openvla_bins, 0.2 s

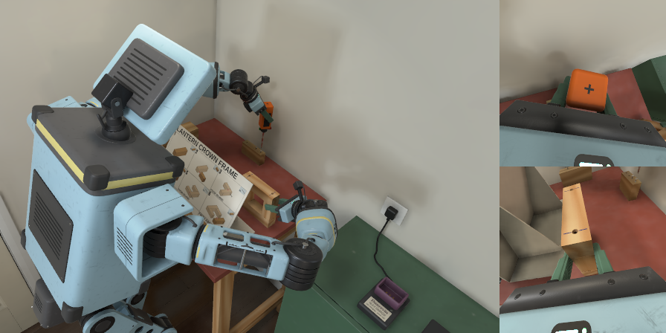R 82 134 1343, -63 -7 77, 73 -40 56, 37. L 75 -204 1525, 56 51 65, 26 64 -72, 42. Base. Camera 1072, 8 -76 -65

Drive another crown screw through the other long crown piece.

128 128 128 128 128 128 0 128 128 128 129 123 123 74 128 128 128
